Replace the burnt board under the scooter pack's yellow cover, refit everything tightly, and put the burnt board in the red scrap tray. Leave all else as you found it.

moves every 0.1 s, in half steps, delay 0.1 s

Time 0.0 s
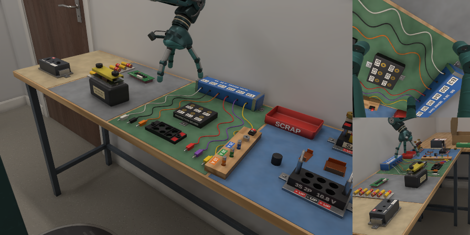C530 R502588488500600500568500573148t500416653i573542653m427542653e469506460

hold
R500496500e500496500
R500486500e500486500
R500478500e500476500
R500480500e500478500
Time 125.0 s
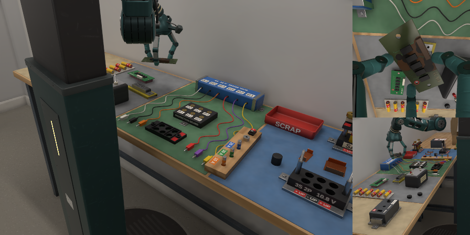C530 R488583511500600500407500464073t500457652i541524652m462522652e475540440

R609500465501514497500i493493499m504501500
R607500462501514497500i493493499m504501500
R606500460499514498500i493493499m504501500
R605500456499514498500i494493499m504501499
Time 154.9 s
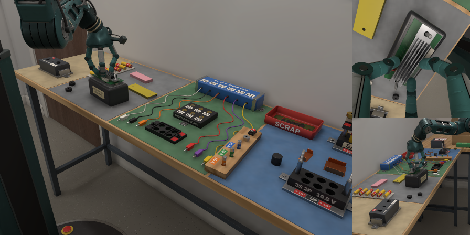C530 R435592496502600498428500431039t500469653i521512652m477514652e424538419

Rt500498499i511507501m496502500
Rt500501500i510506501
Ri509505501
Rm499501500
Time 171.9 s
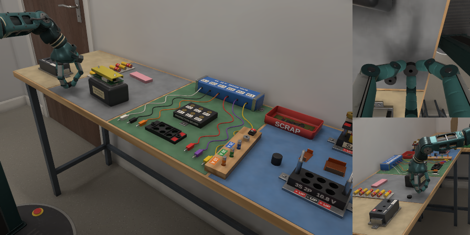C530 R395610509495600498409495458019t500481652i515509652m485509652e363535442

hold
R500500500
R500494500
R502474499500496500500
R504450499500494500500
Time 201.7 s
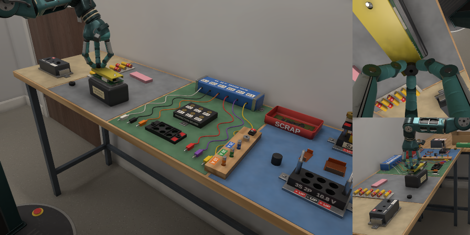C530 R428588506494600502406494532020t500482652i516509652m484509652e379526455

R498498501500616500500t500510496i489494494m509494495
R500498500500616500500t500511495i488493493m511493494
R500498500500616500500m511493494
R500498500501616502500t500511495m511493494
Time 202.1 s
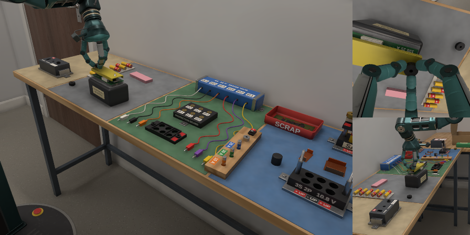C530 R428588506498600506457494590019t500482652i516509652m484509652e386518464

R501498502501618502500m511493494
R501498502501618502500m511493494
R500498500501618502500
R501498502501616502500
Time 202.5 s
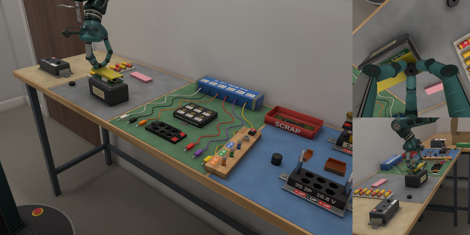C530 R428588506503600506536493593019t500482652i515509652m484509651e395507469

R501498502501616502500
R501498502501618502500
R500498500501618502500
R500498500503616501500
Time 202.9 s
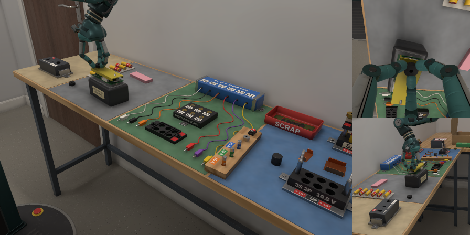C530 R428588506506600502593494537019t500482652i515509652m484509652e399509465

R502498499502616499500
R502498499500616500500
R500498500500616500500
R500498500502616499500
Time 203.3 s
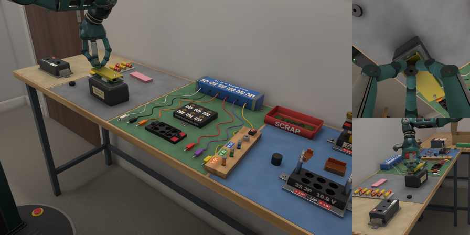C530 R428588506506600497590494457019t500482652i515509652m484509652e394520455

R500498500502616499500
R501498497500616500500
R499498498500616500500
R499500498500616500500
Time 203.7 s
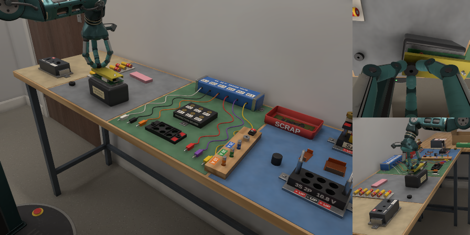C530 R428588506502600494530494405019t500482652i515509652m484509652e386528446

R499498498502608499500t500508497i490494496m508494496
R499498498501572497500t500503499i497498499m503498499
R498498501499526498500t500499500i501500500m499500500
R497498499498464501500t500499500m499501500
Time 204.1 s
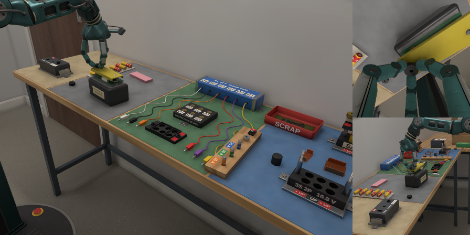C530 R428588506498600495461495408020t500482652i516509652m484509652e379532443

R497498499500414500500t500498499i501501499m498501499
R499498498500388500500t500498499i501501499
R500500500500384500500t500494499i505503499m495503500
R500500500500384500500t500494500i505503500
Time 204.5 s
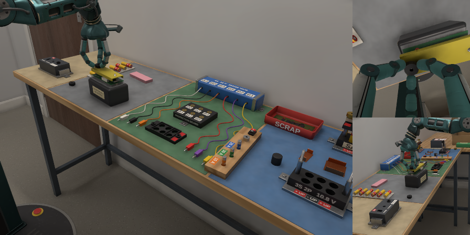C530 R428588506501600494506494400024t500480652i518510652m482510651e383530444

R500500500500384500500
R500500500500384500500i502501501m498501501
R502500499501384502500
R502498499501384502500
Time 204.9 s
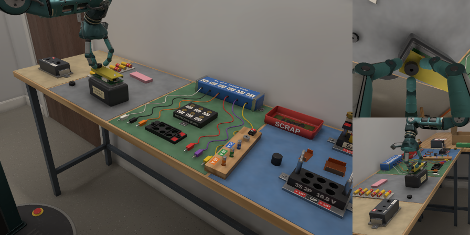C530 R428588506505600496577494437035t500474652i522513652m478513652e391523451

R500498500500384500500
R498498501499384498500
R498500501497382499500
R500498500498382501500
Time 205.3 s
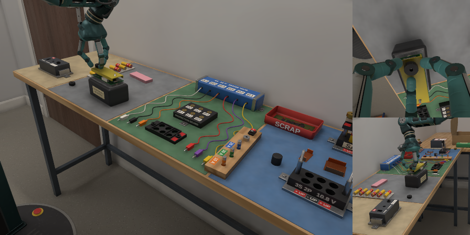C530 R428588506506600501599494513036t500474652i523513652m477513653e398513461

R500498500500384500500
R500500500500384500500
R499500498500384500500
R499498498498384501500
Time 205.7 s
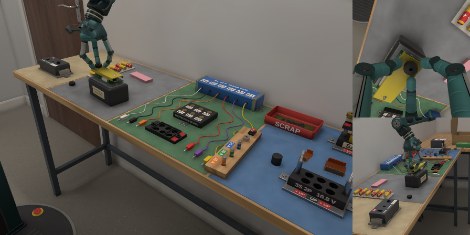C530 R428588506504600505557494582036t500474652i523513652m477513653e398506469

R497498499497384499500
R498496501499384498500
R500496500499384498500
R500496500499384498500
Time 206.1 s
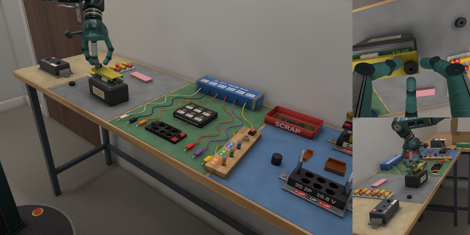C530 R428587506499600506479494598036t500474652i523513652m477513653e389514467

R499496498500390500500
R499498498500428500500
R501500497
hold
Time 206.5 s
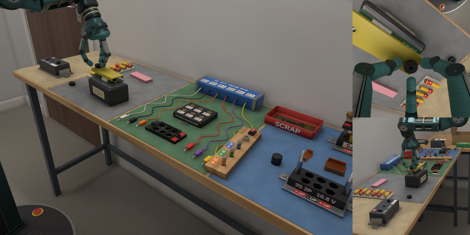C530 R428586506495600503420494560036t500474652i523513652m477513653e382523459

hold
R493482504500494500500t500498501i502501500m498501500
R484466508500486500500
R468468517500474500500
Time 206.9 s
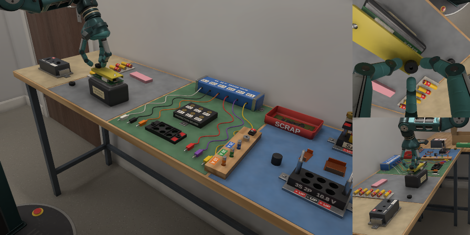C530 R428586506496600503419495558037t500473652i523513653m477513653e381524458

R454484521500468500500
R447498526500464500500
R449502527500464500500
R450504529500464500500
